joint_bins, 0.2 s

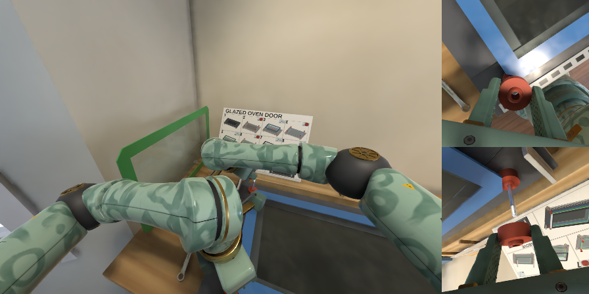R joints 103 6 -98 78 106 -137 -9, 620 -103 178, 44 -56 -70, 79 62 0, 37. L joints 86 12 -72 128 120 -126 90, 337 -28 178, 11 -23 -97, -91 -41 -1, 37. Torso joints 246. Base. Head 0 30. Camera 197 0 535, 87 0 -50, 0 -100 0

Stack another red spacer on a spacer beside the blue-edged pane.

123 133 131 125 115 134 117 75 120 130 124 129 118 129 125 75 128 128 128 128 128 128
